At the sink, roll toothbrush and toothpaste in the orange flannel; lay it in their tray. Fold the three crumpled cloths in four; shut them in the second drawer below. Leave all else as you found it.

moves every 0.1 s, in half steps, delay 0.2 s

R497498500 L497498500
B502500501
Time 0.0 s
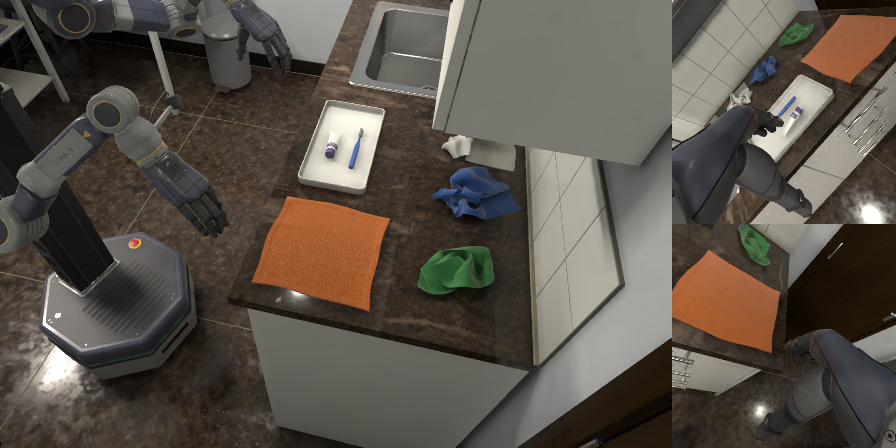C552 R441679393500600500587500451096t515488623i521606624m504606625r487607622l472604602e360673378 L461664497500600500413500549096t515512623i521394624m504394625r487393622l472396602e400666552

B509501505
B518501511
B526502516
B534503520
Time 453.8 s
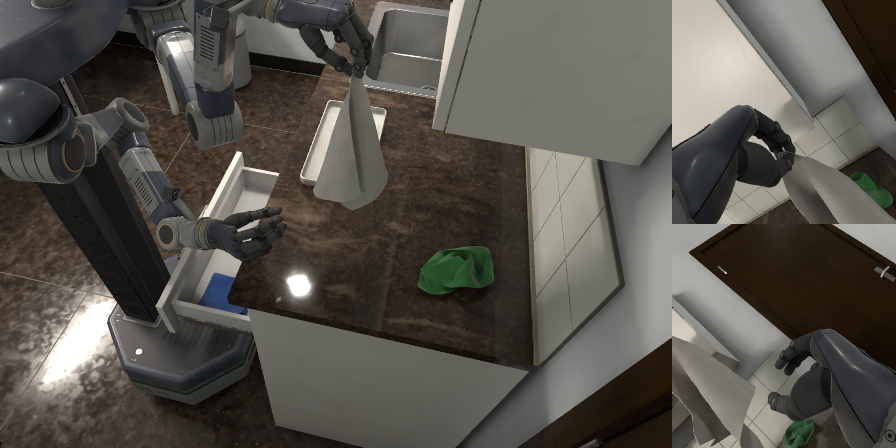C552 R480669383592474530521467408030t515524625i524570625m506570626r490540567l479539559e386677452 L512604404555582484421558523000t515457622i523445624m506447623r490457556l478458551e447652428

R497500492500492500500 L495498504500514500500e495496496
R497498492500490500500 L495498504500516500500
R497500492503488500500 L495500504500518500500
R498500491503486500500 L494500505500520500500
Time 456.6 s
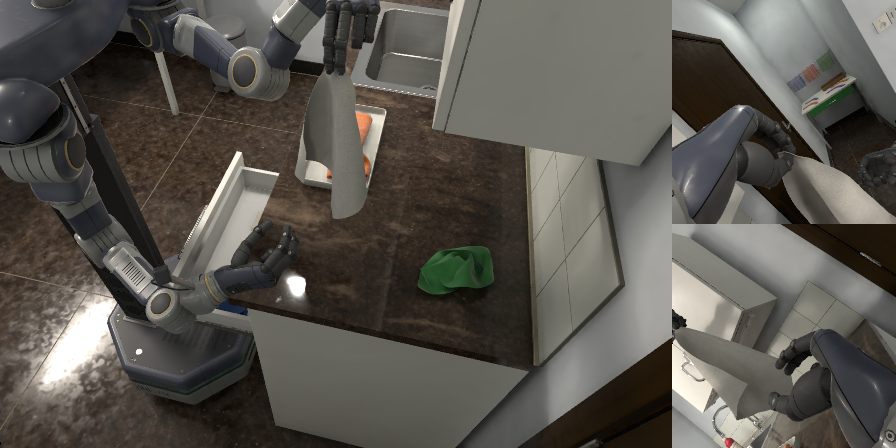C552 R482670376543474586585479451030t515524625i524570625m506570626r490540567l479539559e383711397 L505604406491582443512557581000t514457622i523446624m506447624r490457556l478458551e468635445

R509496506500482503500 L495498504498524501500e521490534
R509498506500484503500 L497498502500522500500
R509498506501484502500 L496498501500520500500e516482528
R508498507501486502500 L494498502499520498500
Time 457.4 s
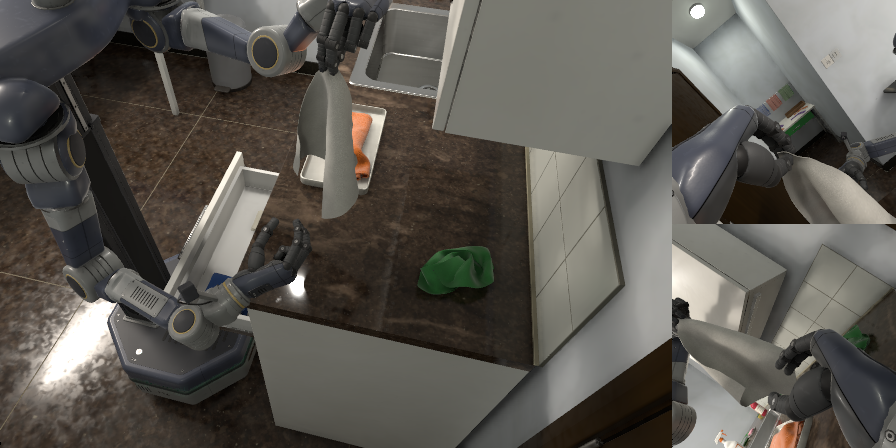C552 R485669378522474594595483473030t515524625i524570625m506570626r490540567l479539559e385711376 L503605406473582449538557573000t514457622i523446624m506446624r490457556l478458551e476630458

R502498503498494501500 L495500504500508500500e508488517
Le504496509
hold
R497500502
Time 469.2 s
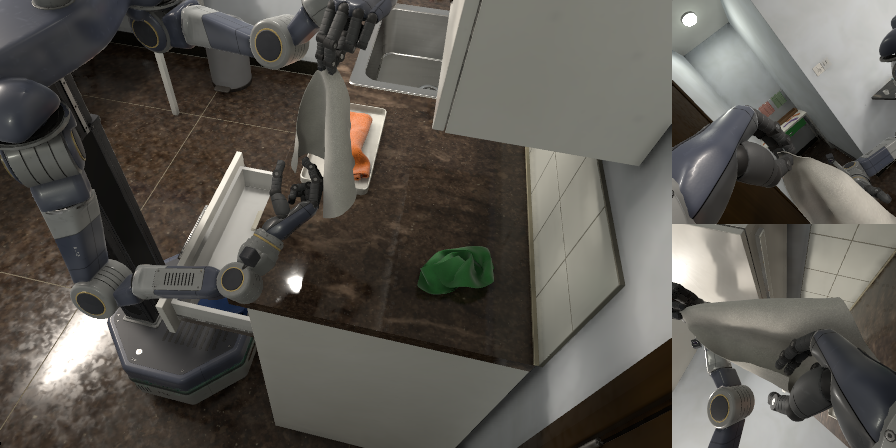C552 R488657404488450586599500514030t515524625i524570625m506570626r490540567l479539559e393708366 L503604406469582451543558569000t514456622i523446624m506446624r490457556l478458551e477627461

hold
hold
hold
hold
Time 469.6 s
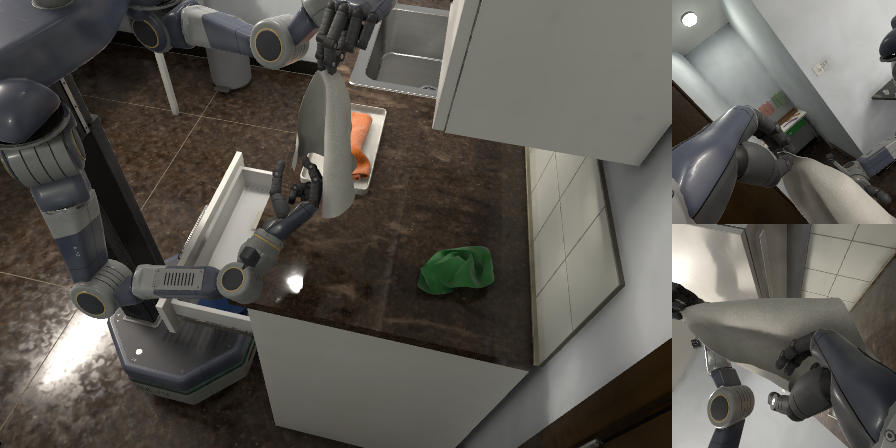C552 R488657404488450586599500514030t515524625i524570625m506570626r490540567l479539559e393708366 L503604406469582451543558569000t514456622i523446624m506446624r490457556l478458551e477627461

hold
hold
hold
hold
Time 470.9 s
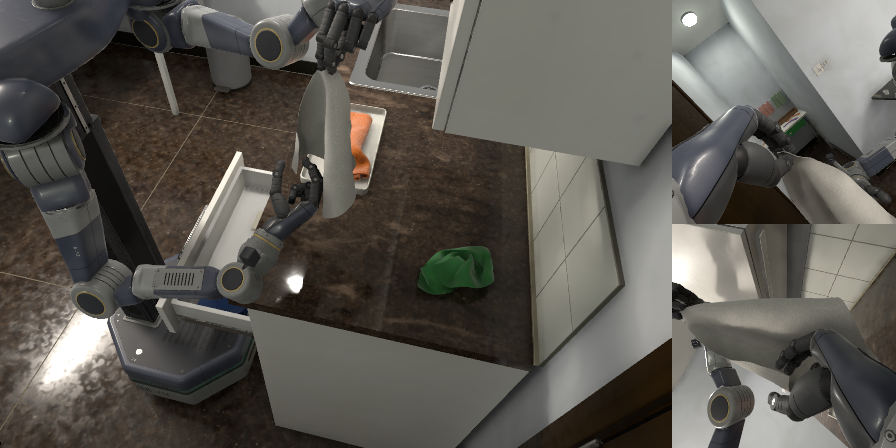C552 R488657404488450586599500514030t515524625i524570625m506570626r490540567l479539559e393708366 L503604406469582451543558569000t514456622i523446624m506446624r490457556l478458551e477627461

hold
hold
hold
hold
hold
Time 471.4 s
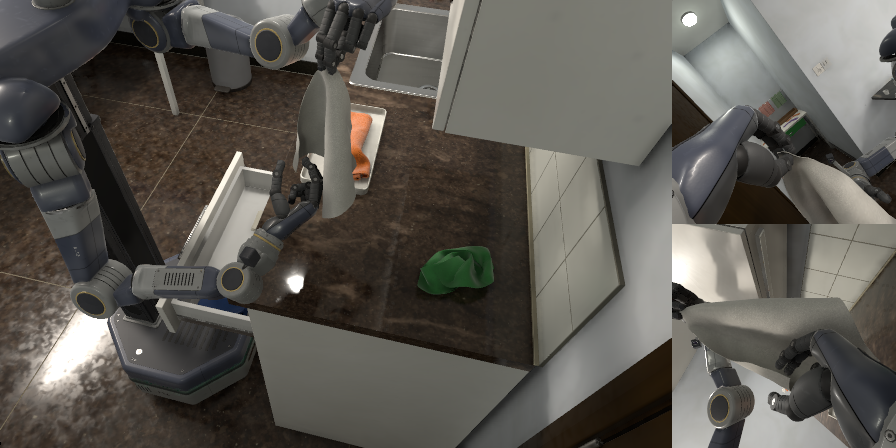C552 R488657404488450586599500514030t515524625i524570625m506570626r490540567l479539559e393708366 L503604406469582451543558569000t514456622i523446624m506446624r490457556l478458551e477627461

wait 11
Rt500502500m500499500
Rt500507499i500497500m500496499r500500499
Rt500501500i500499500m500499500
Rt501507499i500496500m500496499l500500499
Rt500501500i500496500m500497500l500500501
R497500502t500504499i500498499m500498499l500501500
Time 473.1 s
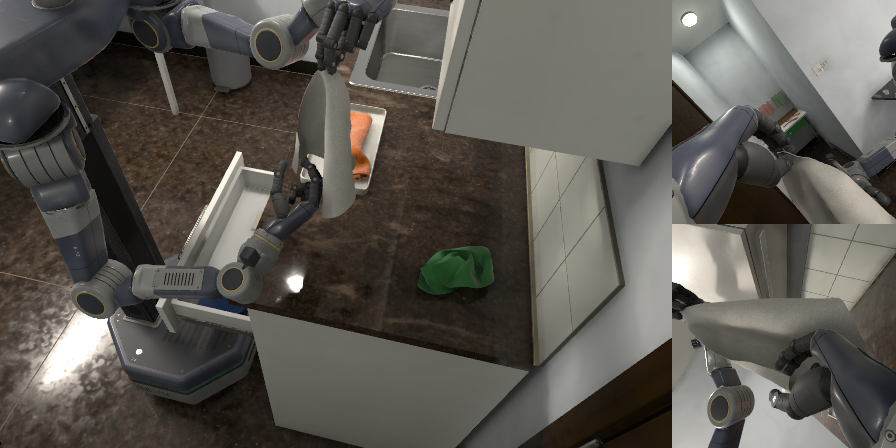C552 R488657404488450586599500514024t515528624i524568625m506567625r490540566l479539559e393708366 L503604406469582451543558569000t514456622i523446624m506446624r490457556l478458551e477627461

Rt500498500i500499500m500500501l500500501
Rt500502500i500498500m500499500l500500499
Rt500498501i500501501m500500501l500499500
Rt500500501i500499500m500499500
Rt500507498i499496499m500495498r500500499l500500499
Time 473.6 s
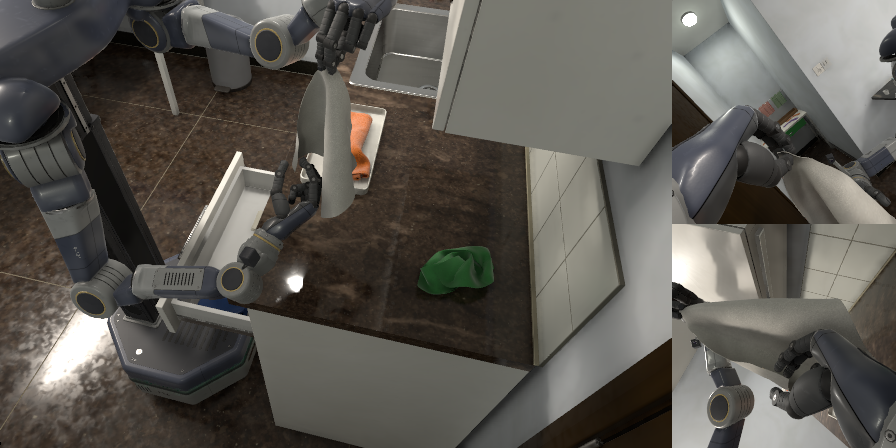C552 R487657404488450586599500514018t515531624i524564625m506565625r490540566l479539559e393708366 L503604406469582451543558569000t514456622i523446624m506446624r490457556l478458551e477627461

Rt500501500i500499500m500499500r500500501l500501500
Rt500505498i500497499m500497499r500500499l500501499
R496500501t500500501i500497501m500498501r500500501l501500501
Rt500502500i500499500m500499500r499500500l501500500
Rt500497501r500500501l500500501
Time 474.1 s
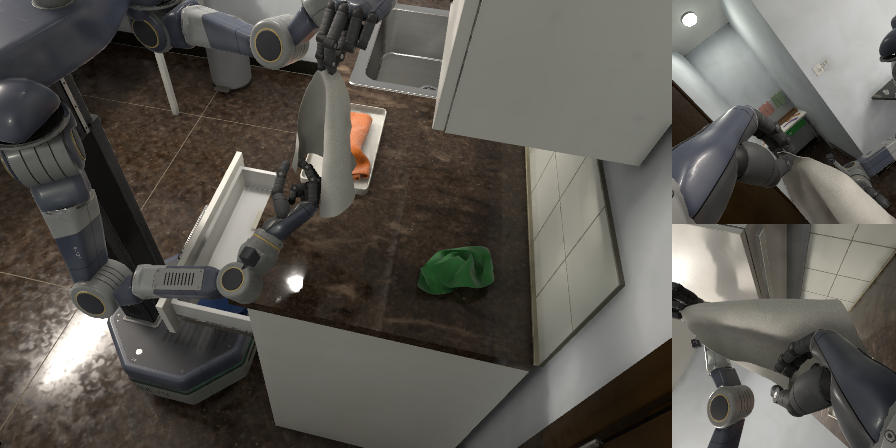C552 R487657404488450586599500514014t515533624i523562625m506562625r490540566l478539559e393708366 L503604406469582451543558569000t514456622i523446624m506446624r490457556l478458551e477627461

Rt500501500i500498500m500499500
Rt501507498i500495499m500496499r500500498l500500499
Rt500501500i500501500m500500501r500501500l501500500
Ri500501500m500500501r500500501
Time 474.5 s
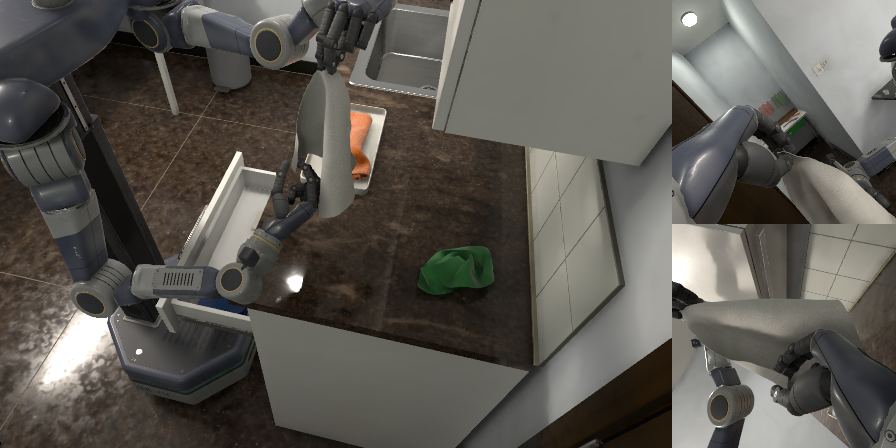C552 R487657404488450586599500514011t515534624i523560625m506560625r490540566l478539560e393708366 L503604406469582451543558569000t514456622i523446624m506446624r490457556l478458551e477627461

Ri500501501r500500501
Rt500502500i500497500m500498499
Rt500502501i500497500m500497500
Rt500505499i500498499m500496499r500500499l500500499
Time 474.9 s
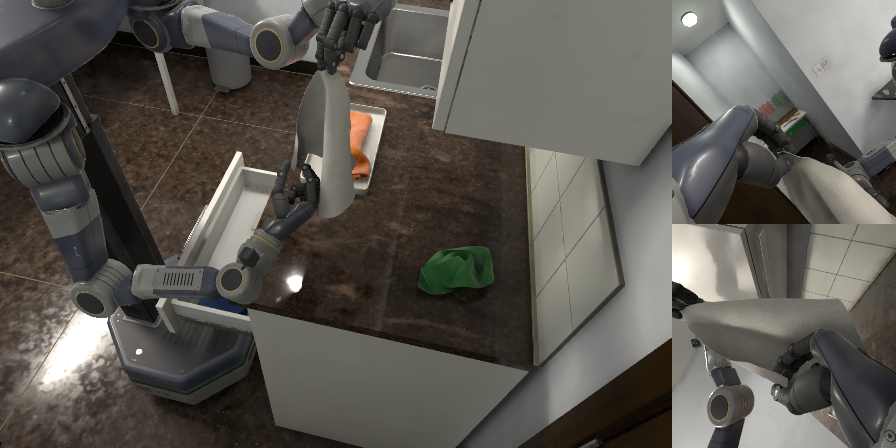C552 R487657404488450586599500514009t515535624i524559626m506559626r490540566l479539560e393708366 L503604406469582451543558569000t514456622i523446624m506446624r490457556l478458551e477627461

Rt500499500i500499500m500499500l500499500
Rt500499500r500500501
Rt500502501i500497501m500496501r500500501
Ri500496500
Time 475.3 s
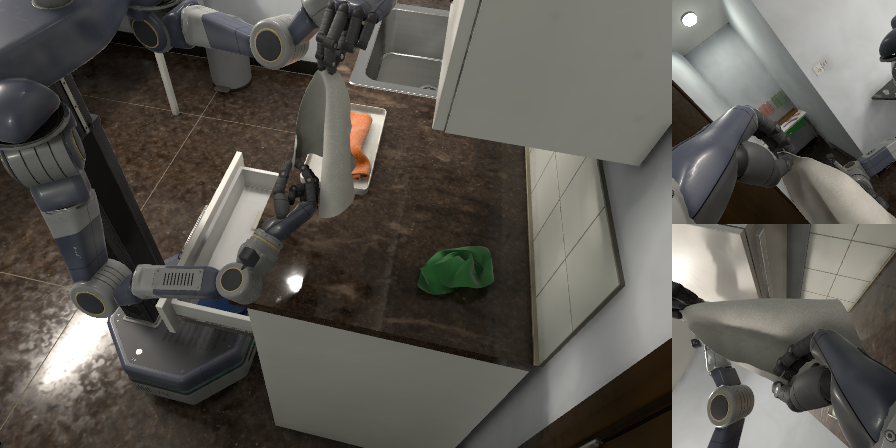C552 R487657404488450586599500514004t515538624i524557625m506556625r490540565l479539559e393708366 L503604406469582451543558569000t514456622i523446624m506446624r490457556l478458551e477627461

Rt500505500i500494500m500495500l500501500
Rt500506500i500494499m500494499
Rt499506500i500494499m500494500
Rt500507499m500494499
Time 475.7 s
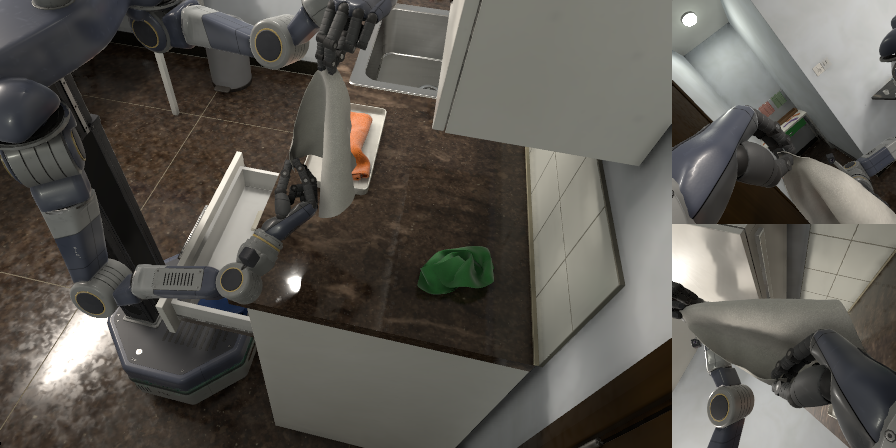C552 R487657404488450586599500514000t515540625i524553626m506552626r490540566l479539560e393708366 L503604406469582451543558569000t514456622i523446624m506446624r490457556l478458551e477627461

Rt500509497i498495498m499495497r500500499
Rt501518494i497490496m498490495r500500497l500500498
Rt502525491i496488495m498487493l501500497
Rr500500497
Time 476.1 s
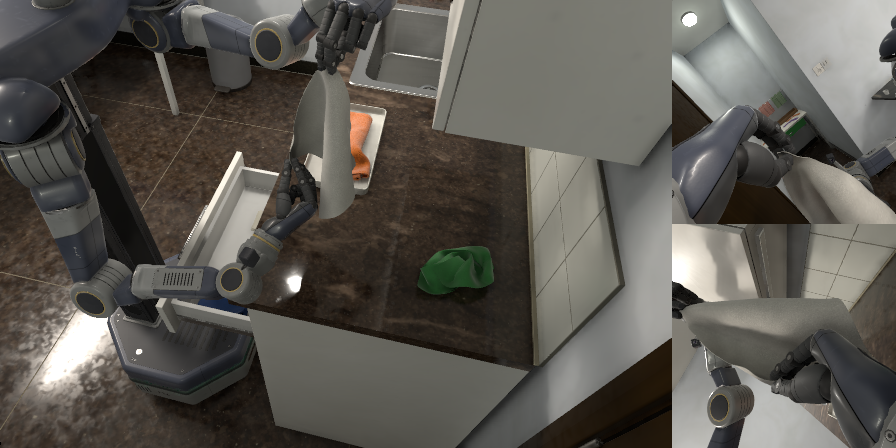C552 R487657404488450586599500514000t515540626i524551626m507551627r490540566l479539560e393708366 L503604406469582451543558569000t514456622i523446624m506446624r490457556l478458551e477627461

Rr500500497l501501497
Rr500500497
Rr500500497l500500498
Rr500500497l500500498
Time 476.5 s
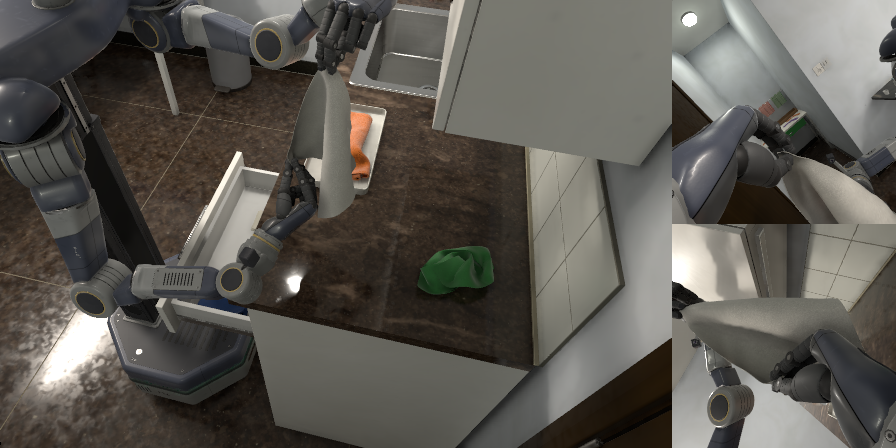C552 R487657404488450586599500514000t516541626i525550626m505549626r490540562l479540556e393708366 L503604406469582451543558569000t514456622i523446624m506446624r490457556l478458551e477627461

Rl500500498
Rr500501497l500501498
Rl500501498
hold
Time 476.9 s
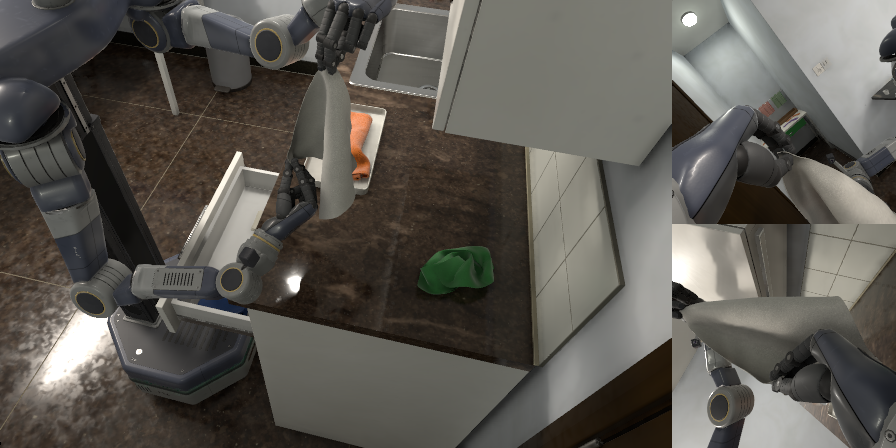C552 R487657404488450586599500514000t516541626i525550626m505549626r490540559l479540553e393708366 L503604406469582451543558569000t514456622i523446624m506446624r490457556l478458551e477627461

Rr499501499l500501499
Rl500501499
Rr500501499
Rr500502499
hold
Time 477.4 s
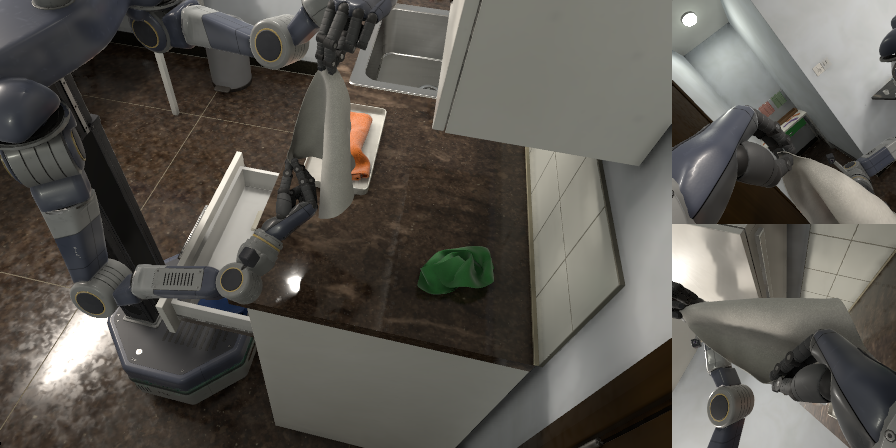C552 R487657404488450586599500514000t516541626i525550626m505549626r490541557l478542551e393708366 L503604406469582451543558569000t514456622i523446624m506446624r490457556l478458551e477627461

hold
hold
R496498498497500500500 L495500504502496499500
R494498492493502498500 L494504505502492499500
R492498486490502497500 L494506505501490502500
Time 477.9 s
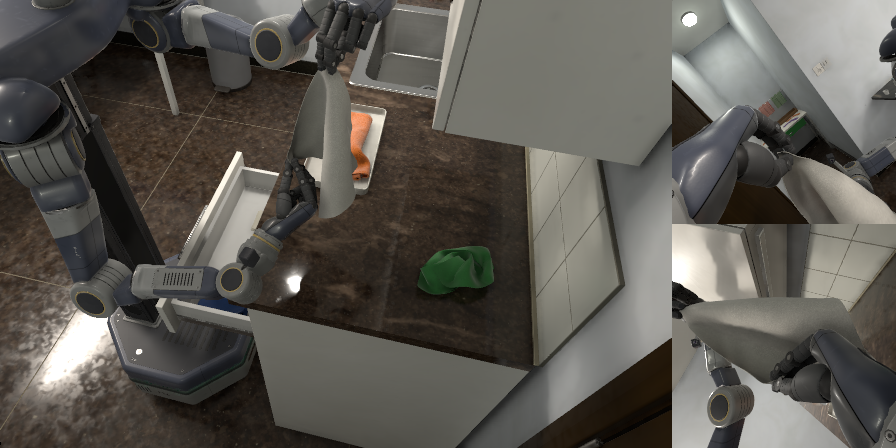C552 R487657404488450586599500514000t516541626i525550626m505549626r490543556l478542551e393708366 L503604407470582451543558570000t514456622i523446624m506446624r490457556l478458551e477627461

R492498483488502497500e500492477 L493506508501488502500e505530506
R493496480486502498500 L493508508503484500500e508534511
R491496479485504497500e504496482 L493510508504482502500e504536509
R490494477484504495500e500488480 L490510507502482503500e504538509
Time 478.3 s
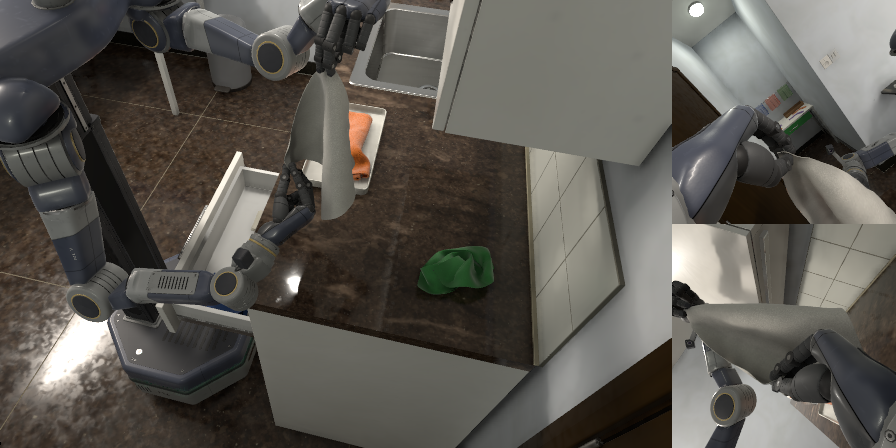C552 R486657401489457590599500512000t516541626i525550626m505549626r490543556l478542551e393707364 L502606407474582450536557574000t514456622i523446624m506446624r490457556l478458551e478633460

R489494476482504496500e499484473 L489510508501482502500e505538516
R488496474481504495500e498486471 L492512509504480502500e507540522
R488494474481504495500 L492512509504478502500e505536524
R491494474482504496500 L490512507502480503500e505534526
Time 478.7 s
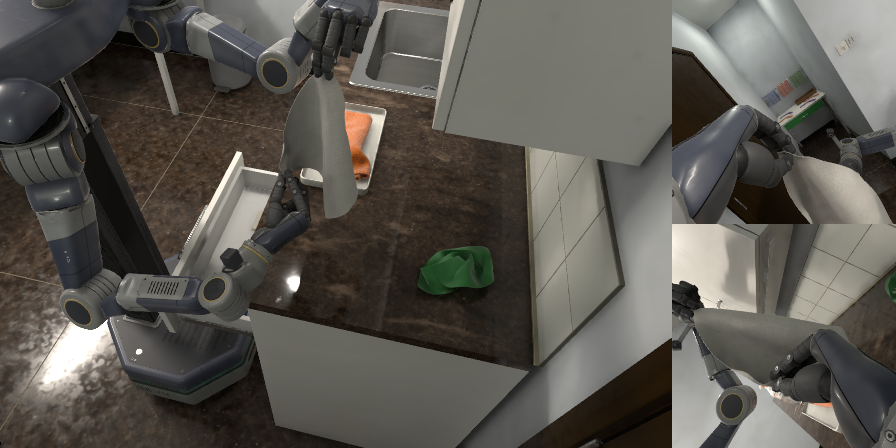C552 R484657395491470595600498509000t516541626i525550626m505549626r490543556l478542551e392705359 L501609408480583448524555580000t515456622i523446624m506447624r490457556l478458551e478642463

R491494474480504497500 L490514507502480503500e505534529
R490494477479504496500 L492514506502480503500e501530522
R490494477481504495500 L491512504501480504500
R491494479482504496500 L490512503501480504500
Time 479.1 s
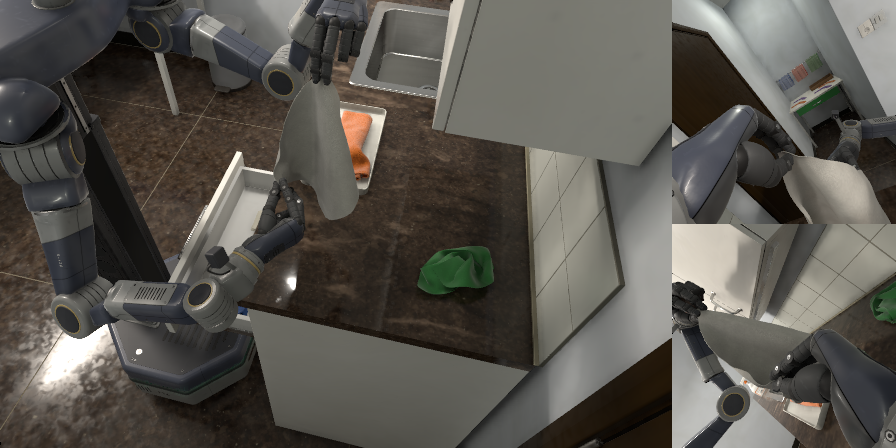C552 R483657389493485599600496507000t516541626i525550626m505549626r490543556l478542551e392703353 L500612410487584448509553584000t515456622i523446624m506447624r490457556l478458551e480650468

R491494479482504496500 L491514504502482503500
R491492482482504496500 L491514504502482503500
R491492482482506496500 L490514503502480506500
R493492480482506496500 L490514503502480506500
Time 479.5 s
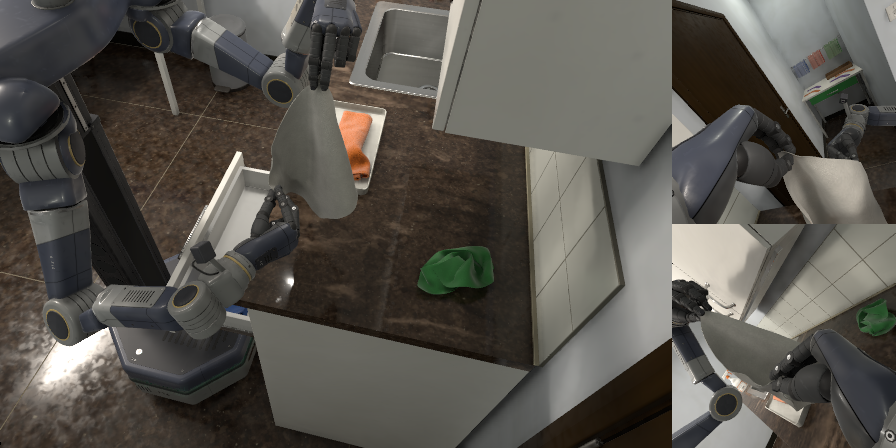C552 R481656384496499600600494504000t516542626i525551626m505549626r490543556l478542551e391699348 L499615410492585447495552585000t515456622i523446624m506447624r490457556l478458551e479656470

R493490480479506496500 L491514504504480505500
R490490480479506496500 L491514504504480505500
R490490480479506496500 L491516504502480506500
R491488482482506496500 L490516503502480506500
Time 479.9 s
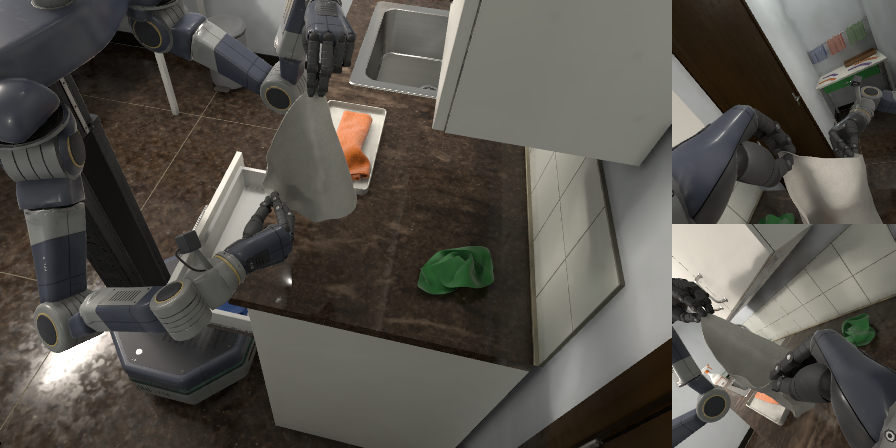C552 R480655379501514599600491501000t516542626i525551626m505549626r490543556l478542551e390696343 L497618410497586448479550584000t515456622i523446624m506447624r490457556l478458551e477660471

R492488483480506497500 L490518503502480506500
R492490483479506496500 L488516504502480506500
R492488483479506496500 L488516504502480506500
R492488486480506497500 L490516503504480505500
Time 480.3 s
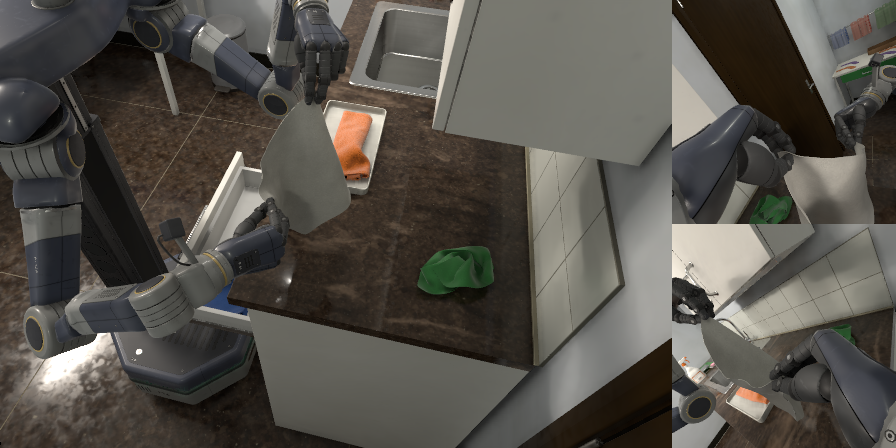C552 R479653375506529596599489497000t516542626i525551626m505548626r490543556l478542551e389692338 L496622410501586449464548580000t515456622i523446624m506447624r490457556l478458551e476665471

R492488486480506497500e493474475 L490518503504480505500
R495490486479506499500 L491516504502480506500
R493488488479508499500 L491514504502480506500
R494488489479508496500 L491516504502480506500
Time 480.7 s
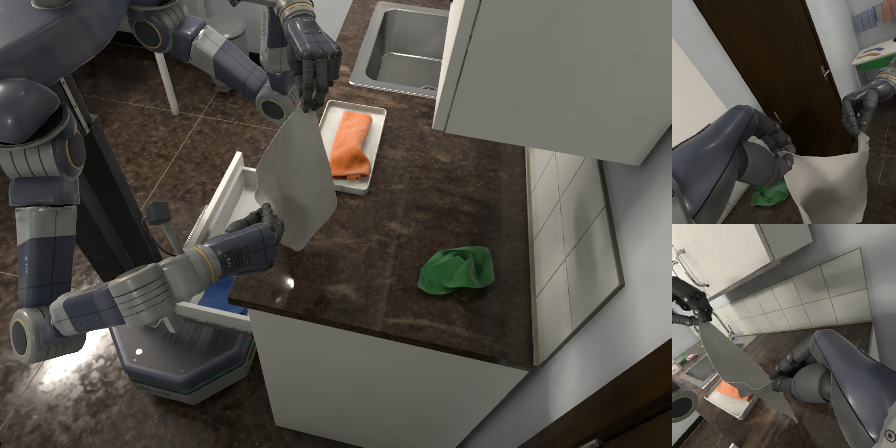C552 R478652370511543590599486495000t516542626i525551626m505548626r490543556l478542551e388687333 L494626411505587452450544574000t515456622i523446624m506447624r490457556l478458551e474668471

R494488489478508497500 L490518503502478506500
R494486489476508498500 L490518503500476507500
R493486490476510498500 L488518501499476508500
R494486489474510499500 L488520501499476508500
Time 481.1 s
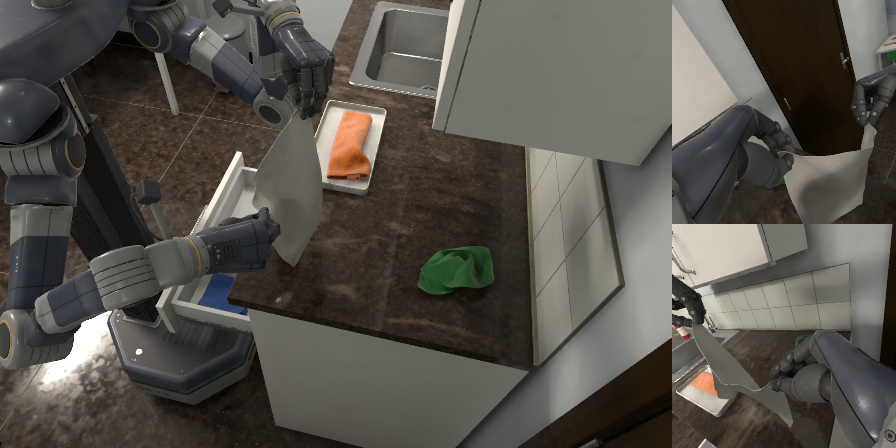C552 R477650367517557580598483491000t516542626i525551626m505548626r490543556l478542551e387682329 L492630411508588454436540565000t515456622i523446624m506447624r490457556l478458551e473670471

R494486489474510499500 L487520500499474508500
R494486489474512499500t501522492e493460478 L488520501500474510500
R494486492474512499500e490456477 L487518500500474510500
R495486494474510499500 L487518500499474508500
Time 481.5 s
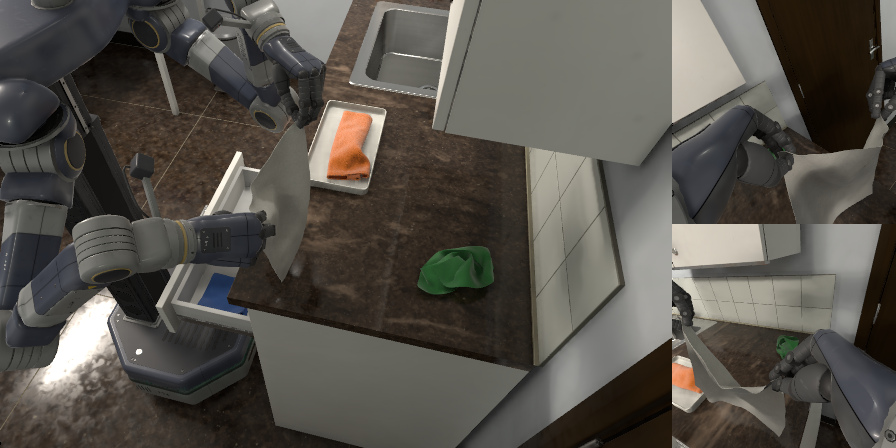C552 R476648363523571566597480487000t516542626i525551626m505548626r490543556l478542551e386675324 L490635411511589455422536551000t515456622i523446624m506447623r490457556l478458551e471673469

R495486494477510500500 L488518501498476507500
R495486494477510500500 L490516500498478507500
R498488494479508499500 L490516500499480508500
R498490497482508499500 L490512500498484507500e506496508
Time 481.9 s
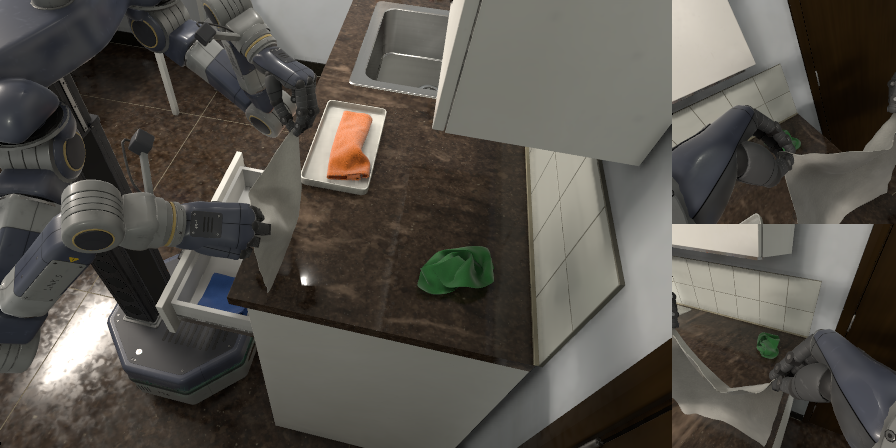C552 R476645360528582550596477483000t516542626i525551626m505548626r490543556l478542551e384666320 L488639410514589456411531535000t516456622i523446624m506447623r490457556l478458551e469675467

R496490498484508499500 L493510500499486506500e519486525
R497492500488506501500 L496508501498488504500e523480530
R498494501491504502500 L496506501498490504500e521482527
R498496501 L497502502
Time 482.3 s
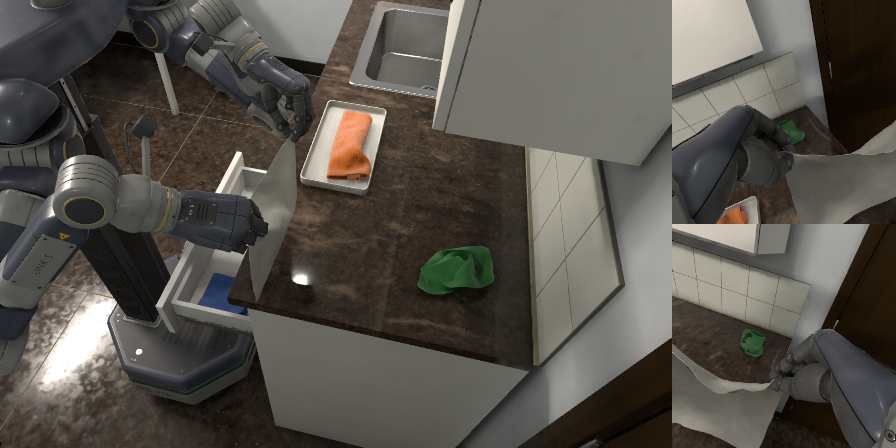C552 R476644358531588537595474480000t516542626i525551626m505548626r490543556l478542551e384660317 L487642409515589457406527523000t516456622i523446624m506447623r490457556l478458551e470674468

L497500502
hold
R497498502499500498500
hold
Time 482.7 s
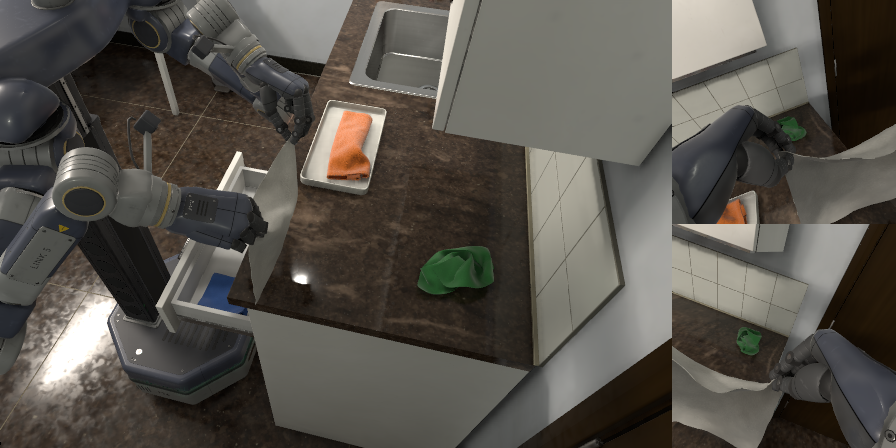C552 R476643358531589534595475480000t516543626i525551626m505548626r490543556l478542551e384658317 L486643409515589457405526520000t516456622i523446624m506448623r490457556l478458551e473671471

hold
hold
hold
hold
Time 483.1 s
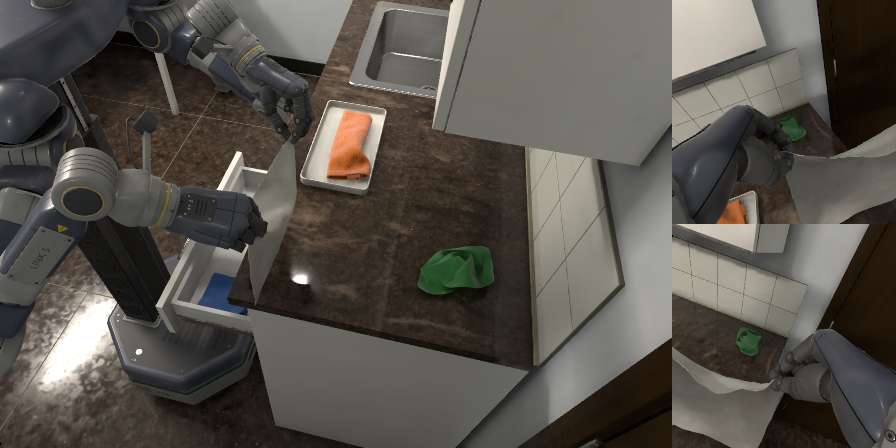C552 R475643358532589533594474480000t516543626i525551626m505548626r490543556l478542551e384658317 L486643409515589457405526520000t516456622i523446624m506448623r490457556l478458551e473671471

L501498504
hold
hold
hold
